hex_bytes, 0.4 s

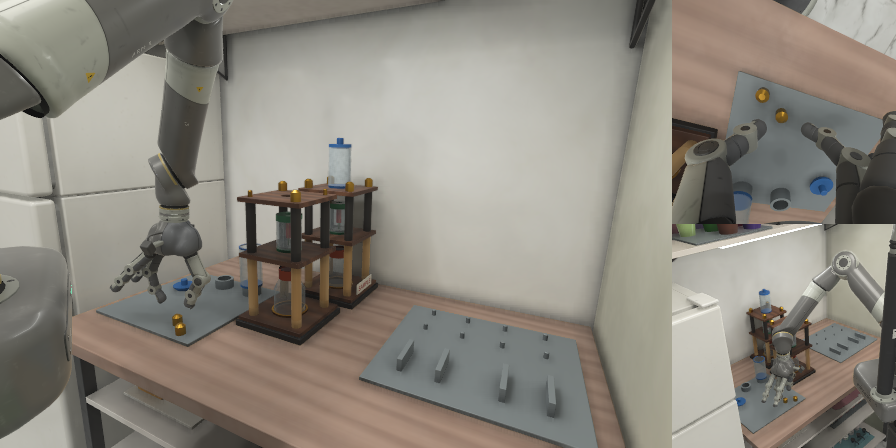R -353 340 778, -7 100 1, -98 -7 20, 47, tips 0 -36 176, 30 124 157, 0 34 178, -30 124 157. Base. Camera 417, 0 21 98, 100 -2 0

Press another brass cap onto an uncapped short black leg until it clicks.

7F67DF958800800800CB48008687FF800800800800794800800800800800800800
